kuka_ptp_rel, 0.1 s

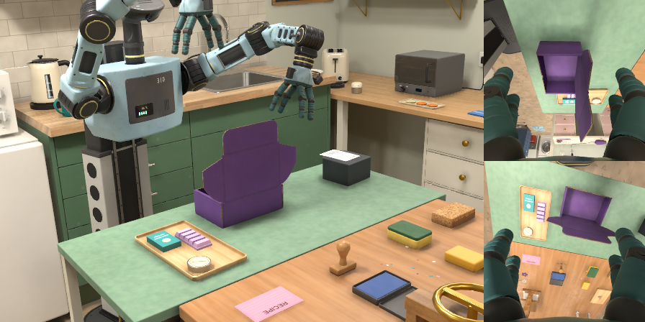R joints 149 8 -123 49 -33 115 126, 452 -109 490, 0 0 -100, 0 100 0, 112, tips 19 -66 131, 19 66 131, -19 66 131, -19 -66 131. L joints 124 35 -119 70 -43 86 15, 541 174 271, -8 -34 -94, 97 -23 0, 112, tips 19 66 131, 19 -66 131, -19 -66 131, -19 66 131. Torso joints 646. Base. Camera 1486 -1147 653, -62 72 -31, 76 65 -4

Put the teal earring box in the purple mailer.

R: PTP_REL {A1 0.45, A2 3.49, A3 0.09, A4 6.02, A5 -0.91, A6 -2.74, A7 -1.65}
R: GRIP(106.1)
R: SET_thumb({thumb_x 0.0, thumb_y 2.5, thumb_z 0.0})
R: SET_index({index_x 0.0, index_y -2.5, index_z 0.0})
R: SET_middle({middle_x 0.0, middle_y -2.5, middle_z 0.0})
R: SET_ring({ring_x 0.0, ring_y 2.5, ring_z 0.0})
L: PTP_REL {A1 -1.66, A2 -2.14, A3 0.18, A4 -2.22, A5 0.09, A6 -0.71, A7 -0.31}
L: GRIP(100.6)
L: SET_thumb({thumb_x 0.0, thumb_y -6.0, thumb_z 0.0})
L: SET_index({index_x 0.0, index_y 6.0, index_z 0.0})
L: SET_middle({middle_x 0.0, middle_y 6.0, middle_z 0.0})
L: SET_ring({ring_x 0.0, ring_y -6.0, ring_z 0.0})
